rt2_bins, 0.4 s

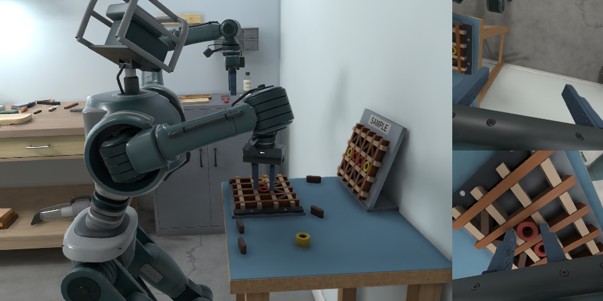R 373 42 51, 0 0 -100, -92 38 0, 37. L 307 394 281, 0 0 -100, 0 100 0, 110. Base. Camera 235 -1035 491, 3 96 -29, 100 -4 -3

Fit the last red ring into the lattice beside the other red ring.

0 128 128 129 128 128 128 214 128 128 128 128 128 128 0 128 128 128
